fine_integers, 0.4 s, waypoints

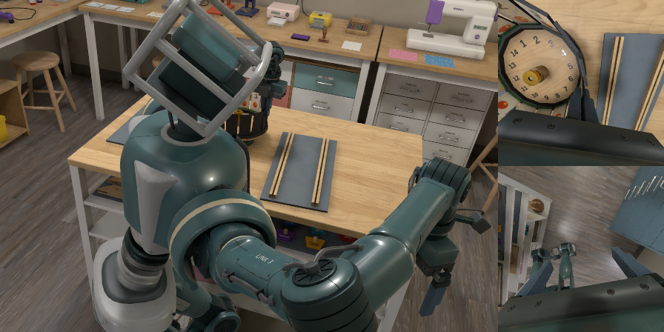R 343 -337 254, 0 0 -100, 0 -100 0, 110. L 390 527 130, -2 2 -100, 75 -67 -3, 3. Base. Camera -116 -772 835, 28 78 -55, 95 -29 7
34257,-33684,25362,-31414,-1,-5,11000,39024,52658,12979,-28436,-12739,108,303,0,0,0

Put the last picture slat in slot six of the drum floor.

34256,-33702,25325,-31411,-4,-2,11000,39022,52649,12583,-28456,-12732,106,3,-2,4,0
